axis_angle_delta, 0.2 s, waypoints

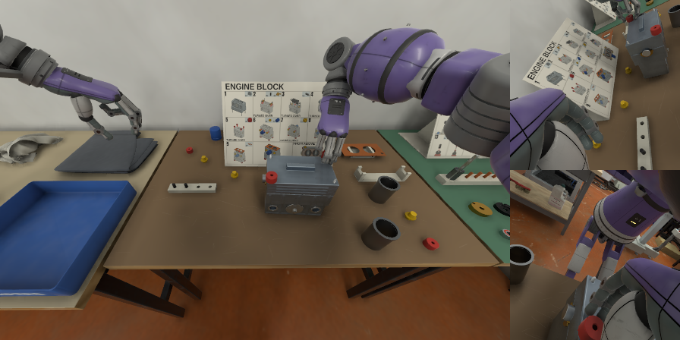R 532 -194 975, -3 -1 -100, -96 28 3, 30, tips 15 24 124, 24 69 126, 6 69 125, -10 40 66. L 537 322 1042, 0 0 -100, -50 86 0, 38, tips 15 -21 124, 23 -73 126, 7 -74 125, -10 -40 66. Base. Head 0 45. Camera 182 0 1265, 71 0 -71, 0 -100 0

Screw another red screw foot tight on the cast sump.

right position: 0.0 -0.1 0.5; rotation: -0.02 0.01 -1.00 5.1; gripper: 1.9; thumb: 0.0 0.5 0.0; index: 0.0 -0.6 0.0; middle: 0.0 -0.5 0.0; ring: 0.0 0.0 0.0
left position: 0.0 0.0 0.0; rotation: 0.07 -0.04 -1.00 0.6; index: 0.1 0.1 0.0; middle: 0.0 0.0 0.0; ring: 0.0 0.0 0.0
base: 0.0 0.0 0.0
head: 0.0 -0.1
